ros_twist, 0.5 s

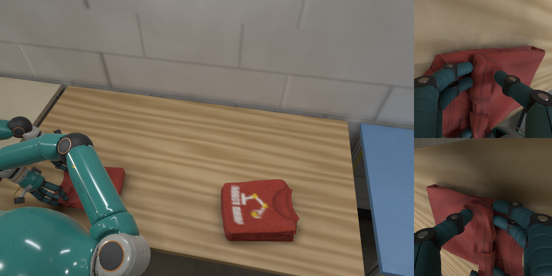R 293 141 44, 7 -57 -82, -9 81 -58, 26, tips 0 -22 145, 12 21 146, -12 21 146. L 431 155 46, 6 -57 -82, 9 -82 57, 28, tips 0 24 146, 12 -22 147, -12 -21 147. Base. Camera -154 -503 1049, 63 17 -76, 25 -97 -1

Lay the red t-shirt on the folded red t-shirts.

right_twist: {linear: {x: -0.003, y: 0.024, z: 0.059}, angular: {x: 0.55, y: 0.07, z: 0.00}}
right_gripper: {position: 0.042}
right_thumb: {thumb_x: 0.000, thumb_y: -0.001, thumb_z: 0.000}
right_index: {index_x: 0.000, index_y: 0.000, index_z: 0.000}
right_middle: {middle_x: 0.000, middle_y: 0.002, middle_z: 0.000}
left_twist: {linear: {x: -0.003, y: 0.023, z: 0.060}, angular: {x: 0.54, y: 0.07, z: 0.00}}
left_gripper: {position: 0.042}
left_thumb: {thumb_x: 0.000, thumb_y: 0.000, thumb_z: 0.000}
left_index: {index_x: 0.000, index_y: -0.002, index_z: 0.000}
left_middle: {middle_x: 0.000, middle_y: 0.000, middle_z: 0.000}
cmd_vel: {linear: {x: 0.000, y: 0.000}, angular: {z: 0.000}}
